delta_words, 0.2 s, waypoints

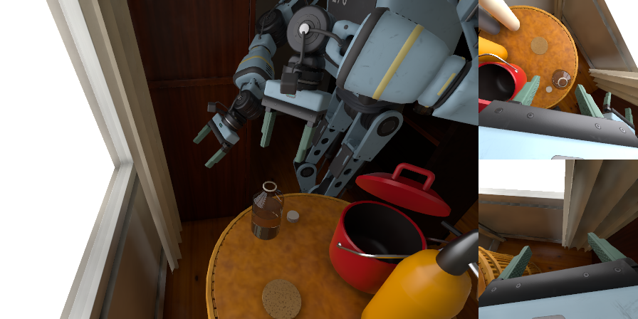R -116 497 652, -69 68 -23, -42 -12 90, 110. L 87 298 403, -17 96 -23, -78 1 63, 70. Camera 1259, 0 63 78, 100 0 0

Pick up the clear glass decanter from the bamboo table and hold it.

R right 20 down 26 near 2 tipnear 4 ccw 4 tipleft 1 L left 5 down 24 away 7 tipnear 3 ccw 8 tipleft 2
